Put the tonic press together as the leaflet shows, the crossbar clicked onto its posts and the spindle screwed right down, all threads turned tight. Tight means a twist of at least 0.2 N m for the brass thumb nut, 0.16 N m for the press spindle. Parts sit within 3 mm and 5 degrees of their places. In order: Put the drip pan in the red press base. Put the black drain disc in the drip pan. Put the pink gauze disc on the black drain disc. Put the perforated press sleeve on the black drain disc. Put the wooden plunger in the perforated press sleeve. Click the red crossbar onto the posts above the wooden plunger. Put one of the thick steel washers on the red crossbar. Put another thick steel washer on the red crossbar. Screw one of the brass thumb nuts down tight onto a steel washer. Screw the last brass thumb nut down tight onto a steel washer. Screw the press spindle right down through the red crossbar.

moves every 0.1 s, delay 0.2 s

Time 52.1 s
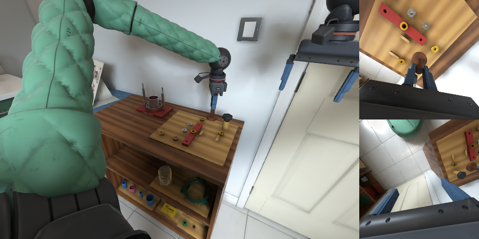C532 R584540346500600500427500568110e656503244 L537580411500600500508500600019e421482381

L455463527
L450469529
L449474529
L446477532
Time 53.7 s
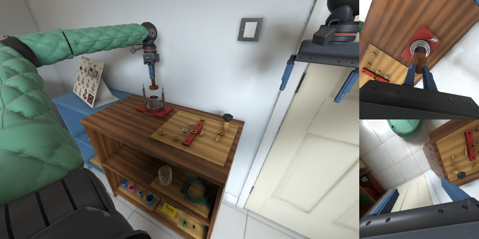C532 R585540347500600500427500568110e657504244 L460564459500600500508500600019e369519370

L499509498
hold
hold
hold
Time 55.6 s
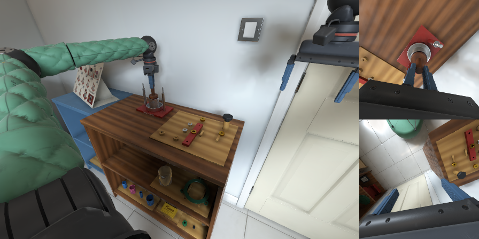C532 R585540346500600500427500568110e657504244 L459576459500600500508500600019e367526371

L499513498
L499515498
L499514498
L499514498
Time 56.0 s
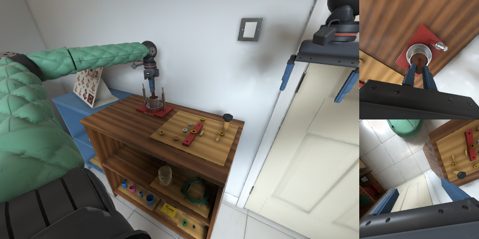C532 R585540346500600500427500568110e657504244 L459582459500600500509500600019e367529371

L499514498
L499511497
L499507497
L499502498
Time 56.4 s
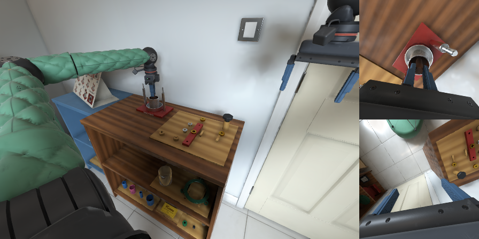C532 R585540346500600500427500568110e657504244 L459589459500600500508500600019e366533372

hold
L499499498
hold
L499499498500500500511
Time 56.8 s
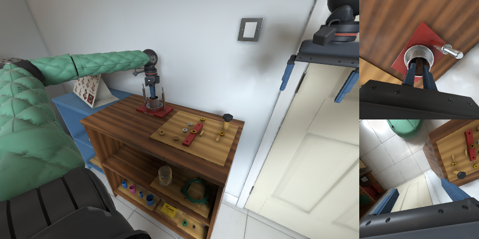C532 R585540346500600500427500568110e657504244 L459591459500600500508500600019e366534372

hold
hold
hold
L499496497
L499485496
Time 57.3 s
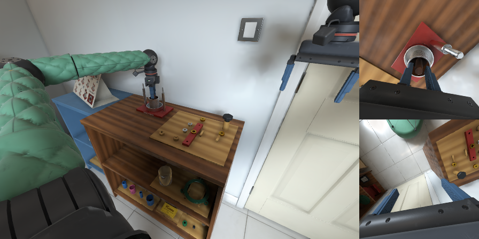C532 R585540347500600500427500568110e657504244 L459591459500600500508500600030e366533372

L501472495500499500500
L507457488500495500500
L514449479501491500500
L523457467500485500500
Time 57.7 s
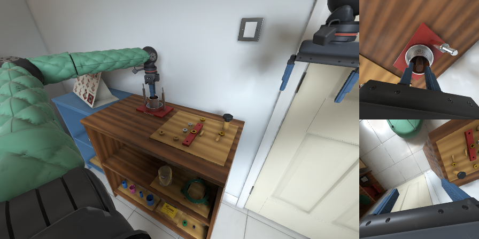C532 R585540346500600500427500568110e657504244 L459586459500600500508500600030e367532372

L531469457500480500518
L536485451500478500500
L538496448500477500500
L538505448499476500500
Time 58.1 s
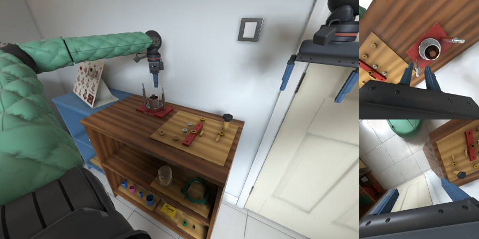C532 R585540346500600500427500568110e657504244 L469569446500600501487499599030e368521370

L538510448499476499500
L539513448499476499500
L537514449500477499500
L538517448499477500500
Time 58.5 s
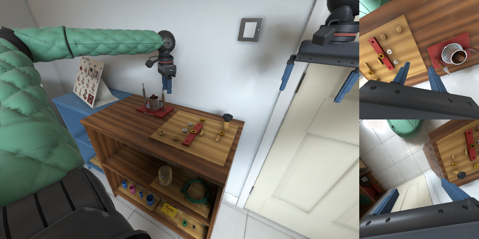C532 R585540347500600500427500568110e657504244 L485570425500600501454499589048e371511369

L537521450499478499500
L535528453500478499500
L532535457500480499500
L524541467499485499500
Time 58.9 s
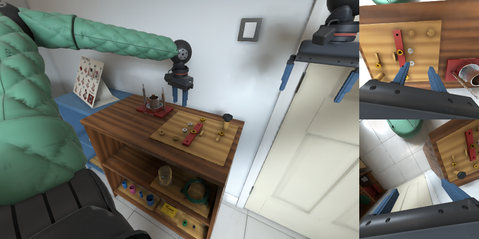C532 R585540347500600500427500568110e657504244 L500578404499600500427499568048e381497370

L516545477499490499500
L509539487500494499500
L503528494500498499500
L500516497
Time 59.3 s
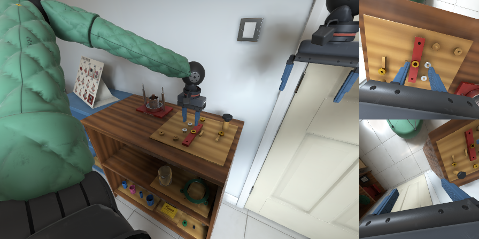C532 R585540347500600500427500568110e656504245 L511595390499600500413499549048e396489375

L500508498
L500503499
hold
hold
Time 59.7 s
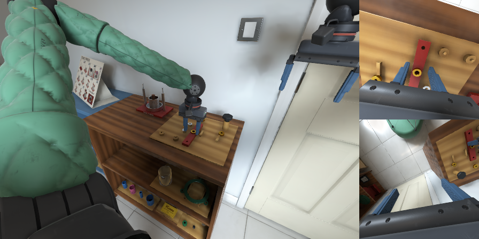C532 R585540347500600500427500568110e657504244 L512604388500600500412500548048e400490377

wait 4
L500499499
hold
hold
L500498499
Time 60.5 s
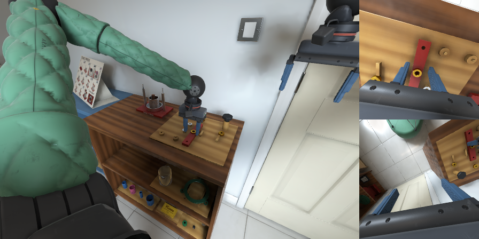C532 R585540347500600500427500568110e657504245 L512604389500600500412500548048e400491378

hold
L500499499
L500500499
L501501499
L501502499
L500502499
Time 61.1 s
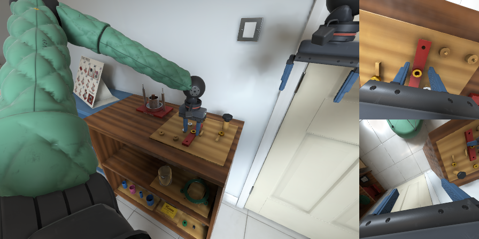C532 R585540347500600500427500568110e657504245 L512605389500600500412500548048e400491378

L500503499
L500503499
L500503499
L499503499
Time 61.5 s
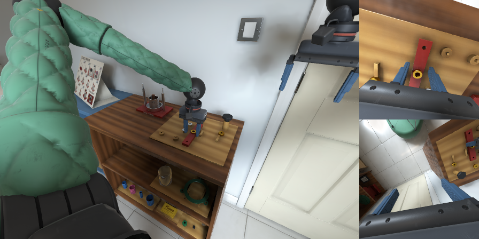C532 R585540347500600500427500568110e657504245 L512607389500600500412500548048e401491379

L499503498
L500503498
L500504499
L500504499
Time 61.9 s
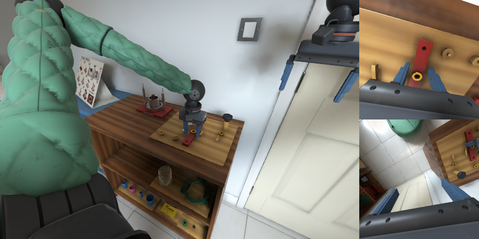C532 R585540347500600500427500568110e657504244 L512609389500600500412500548048e402492379

L500504499
L500502499
hold
hold
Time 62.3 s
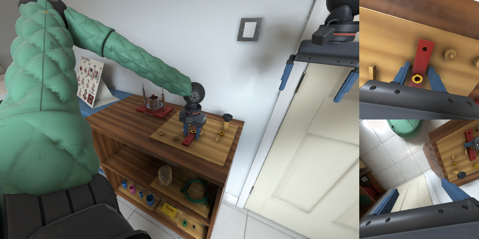C532 R585540347500600500427500568110e657504244 L512611389500600500412500548048e403492380

L499498498
L499498497500500500474
hold
hold
hold
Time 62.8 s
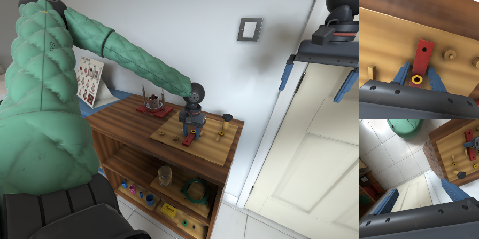C532 R585540347500600500427500568110e657504244 L512611389500600500412500548048e403492380

hold
hold
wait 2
L499487499
L498474501
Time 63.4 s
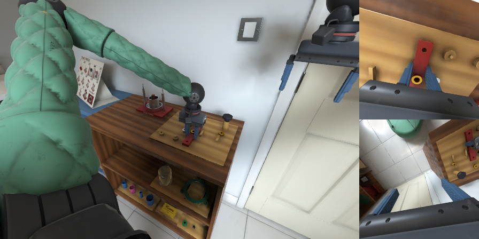C532 R585540347500600500427500568110e657504244 L512611389500600500412500548032e403492380

L495457505
L491447511
L485444519
L480447528
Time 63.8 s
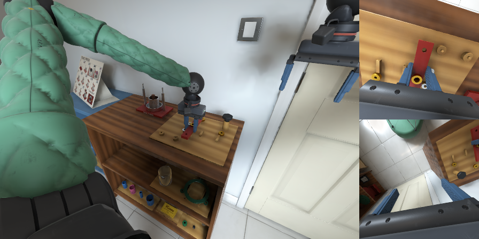C532 R585540347500600500427500568110e657504244 L510599390500600500412500548032e398491376

L475455535
L472460540501497500500
L469467542501485501500
L467471544500471501500
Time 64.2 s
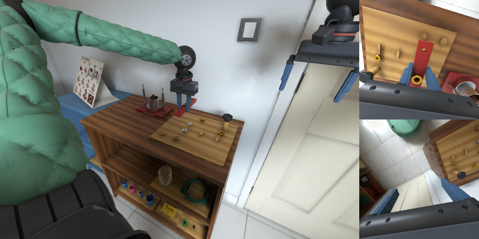C532 R585540347500600500427500568110e657504245 L502579403500600499412501548032e385493369

L467475545500461501500
L467479545501458501500
L466480546501456501500e506483493
L467481545501456500500e510482495
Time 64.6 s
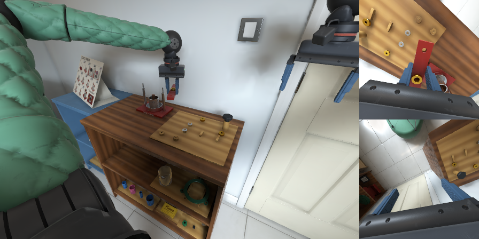C532 R585540347500600500427500568110e657504244 L488568422500600499400500505032e378493364

L467483545501456500500
L468487544501457501500
L468496543501459501500
L473506537501464501500
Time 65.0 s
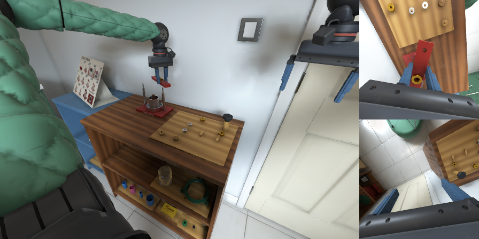C532 R585540347500600500427500568110e657504244 L474562442500600499417500444032e379487360

L481514524501476501500
L491515511501489500500
L497512503501496500500
L499506499e509501508
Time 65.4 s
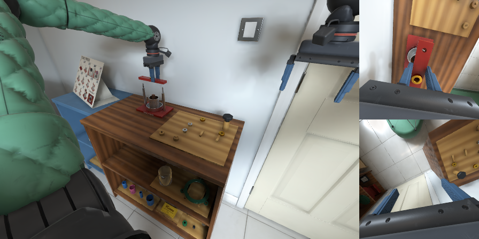C532 R585540347500600500427500568110e657504244 L465566456500600499449499414032e383484361

L500501498
hold
hold
hold
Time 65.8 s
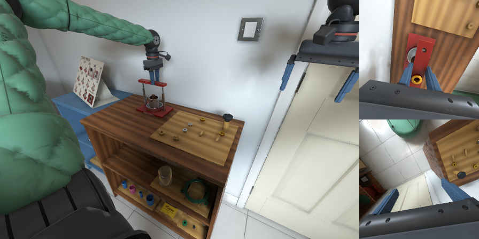C532 R585540346500600500427500568110e657504244 L464569456500600499451499413032e383485362

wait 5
L500497498
hold
hold
L500498498
L500500497
L500502497
L500502498
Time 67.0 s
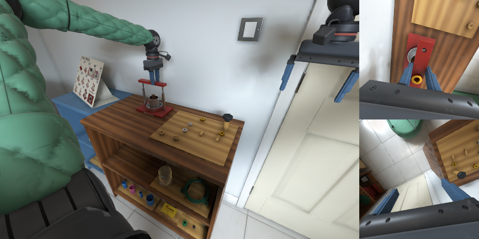C532 R585540346500600500427500568110e657504244 L464569456500600499451499413032e383485362

L500503499
L500503499
L500503498
L500503498
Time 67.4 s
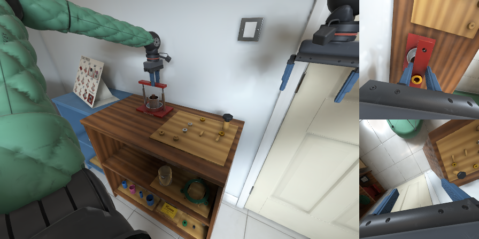C532 R585540346500600500427500568110e657504244 L464571456500600499451499413032e383486363

L500502498
L500502498
L500503498
L499503498
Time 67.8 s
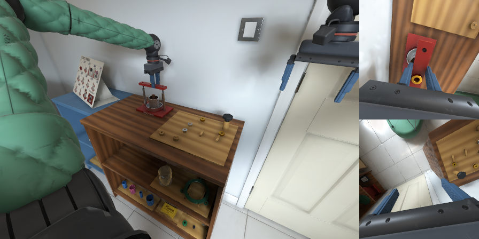C532 R585540346500600500427500568110e657504244 L464574456500600499451499413032e383486363

L499503498
L500503498
L500503498
L500502498
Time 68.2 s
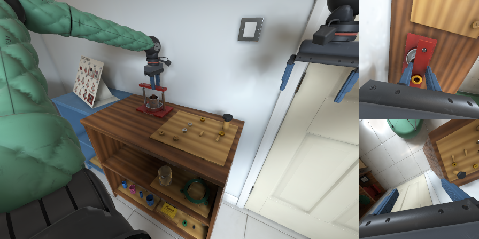C532 R585540346500600500427500568110e657504244 L464576456500600499451500413032e383487364

L500502498
L500502499
L499502499
hold
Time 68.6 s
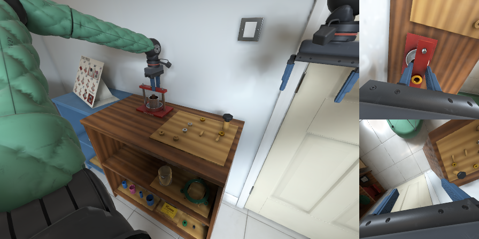C532 R585540346500600500427500568110e657504244 L465578456500600499451500413032e383488364

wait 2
L500499498
L500501498
L500504498
L500507498
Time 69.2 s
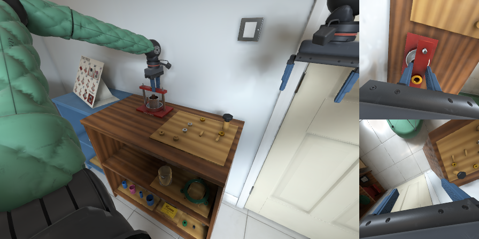C532 R585540347500600500427500568110e657504244 L464579456500600500451500413032e383489365

L500509498
L500510498
L500510498
L500511497
